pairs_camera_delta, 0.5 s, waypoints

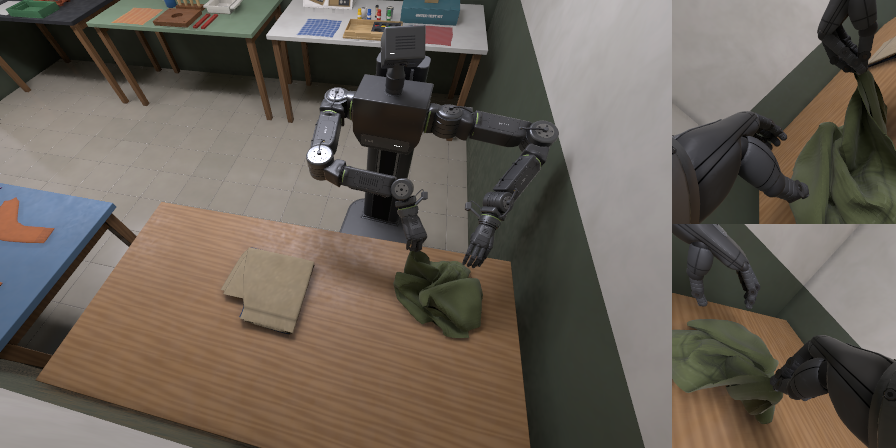R 269 75 1003, 11 74 67, 29 62 -73, 0, tips 12 37 104, 20 37 104, 4 43 107, -11 38 102, -23 40 92. L 430 108 988, -20 84 50, 46 -37 81, 61, tips 13 -2 105, 18 -76 105, 4 -76 105, -11 -76 102, -23 -76 91. Base. Camera 1045, -4 -57 -82

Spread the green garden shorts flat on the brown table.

R: position x=-17 y=-36 z=-41 rotation rx=+1.7 ry=-1.6 rz=-1.2 thumb thumb_x=+2 thumb_y=+20 thumb_z=-9 index index_x=-4 index_y=-8 index_z=-4 middle middle_x=+0 middle_y=-9 middle_z=-5 ring ring_x=+0 ring_y=+0 ring_z=+0 | L: position x=+16 y=-13 z=-16 rotation rx=+0.2 ry=+1.2 rz=+1.6 grip=-1 thumb thumb_x=+0 thumb_y=+0 thumb_z=+0 index index_x=+0 index_y=+0 index_z=+0 middle middle_x=+0 middle_y=+0 middle_z=+0 ring ring_x=+0 ring_y=+0 ring_z=+0 little little_x=-1 little_y=-1 little_z=-1 | base forward=+0 left=+1 turn_left=+0.0
